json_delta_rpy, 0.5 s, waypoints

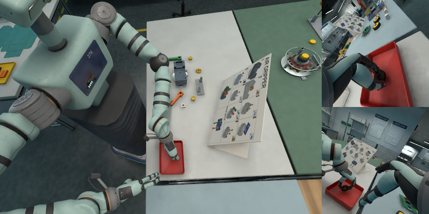R 387 -307 1086, 14 50 -85, 88 32 34, 81, tips 13 -10 103, 18 89 104, 3 90 105. L 438 -168 895, 0 0 -100, -77 64 0, 31, tips 13 -14 104, 17 -57 105, 4 -58 105. Base. Camera 527 -308 1714, -24 40 -88, 94 31 -12

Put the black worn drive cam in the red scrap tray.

{"right": {"position": {"x": -0.1, "y": -0.3, "z": -0.1}}, "left": {"position": {"x": -0.1, "y": 1.0, "z": -19.4}, "grip": 0.20, "thumb": {"thumb_x": 0.5, "thumb_y": -7.2, "thumb_z": -1.0}, "index": {"index_x": -0.3, "index_y": 6.2, "index_z": -1.6}, "middle": {"middle_x": 0.4, "middle_y": 0.8, "middle_z": -0.4}}}
